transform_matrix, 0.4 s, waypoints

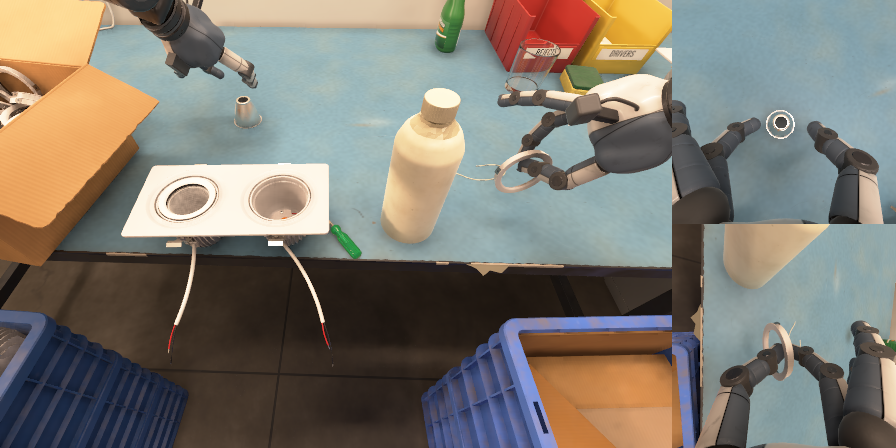R 638 -241 871, 44 38 -81, 85 12 52, 0, tips 0 -6 145, 23 81 144, 0 7 146, -23 86 142. L 867 207 852, 53 -24 -81, -40 -92 1, 54, tips 0 37 145, 23 -102 129, 0 -35 146, -23 -102 129. Camera 308 2 1158, 60 2 -80, 3 -100 0
right matrix: -0.298 0.846 0.443 0.638 0.917 0.124 0.380 -0.241 0.266 0.519 -0.812 0.871; gripper: 0.000; thumb: 0.000 -0.006 0.145; index: 0.023 0.081 0.144; middle: 0.000 0.007 0.146; ring: -0.023 0.086 0.142
left matrix: 0.749 -0.397 0.530 0.867 -0.316 -0.918 -0.240 0.207 0.582 0.013 -0.813 0.852; gripper: 0.054; thumb: 0.000 0.037 0.145; index: 0.023 -0.102 0.129; middle: 0.000 -0.035 0.146; ring: -0.023 -0.102 0.129

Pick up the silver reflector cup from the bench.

right matrix: -0.296 0.848 0.439 0.627 0.918 0.125 0.377 -0.254 0.265 0.515 -0.815 0.830; thumb: 0.000 0.002 0.141; index: 0.023 0.078 0.145; middle: 0.000 -0.007 0.141; ring: -0.023 0.087 0.141
left matrix: 0.765 -0.349 0.541 0.871 -0.287 -0.937 -0.198 0.207 0.576 -0.003 -0.817 0.833; gripper: 0.055; middle: 0.000 -0.035 0.147
